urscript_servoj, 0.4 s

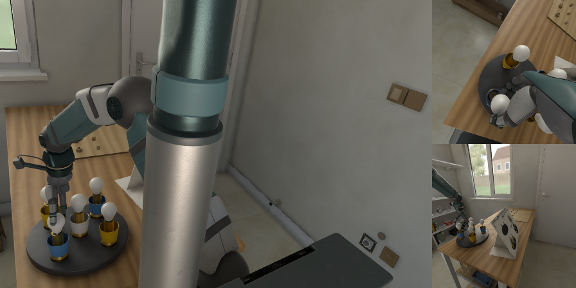R joints -18 37 92 52 36, 541 186 159, -58 19 -80, 75 -25 -61, 53, tips 15 13 125, 22 81 126, 4 80 125. Torso joints 614. Base. Camera -235 280 796, 71 -55 -44, -55 -82 14
servoj([-0.3065, 0.6453, 1.6007, 0.9016, 0.6260])
rq_move(115)
set_thumb([0.015, 0.013, 0.125])
set_index([0.022, 0.081, 0.126])
set_middle([0.004, 0.080, 0.125])
set_torso([0.614])
set_base([0.000, 0.000, 0.0000])

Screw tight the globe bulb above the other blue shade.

servoj([-0.3621, 0.6917, 1.5188, 0.9370, -0.2333])
rq_move(116)
set_thumb([0.015, 0.012, 0.125])
set_middle([0.004, 0.081, 0.125])
